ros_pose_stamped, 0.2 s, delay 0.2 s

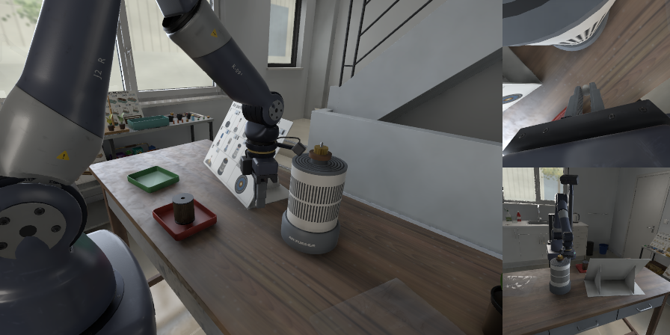R 462 17 121, 0 0 -100, -45 -89 0, 16. Base. Camera 104 -372 438, 59 70 -40, 77 -64 3
pose: {position: {x: 0.4620, y: 0.0174, z: 0.1209}, orientation: {x: 0.973, y: -0.232, z: 0.002, w: 0.001}}
gripper: {position: 0.0155}
base: {forward: 0.0000, left: 0.0000, turn_left: 0.000}

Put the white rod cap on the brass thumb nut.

pose: {position: {x: 0.4846, y: -0.0057, z: 0.2154}, orientation: {x: 0.988, y: -0.157, z: 0.000, w: 0.004}}
gripper: {position: 0.0000}
base: {forward: 0.0001, left: 0.0000, turn_left: 0.000}
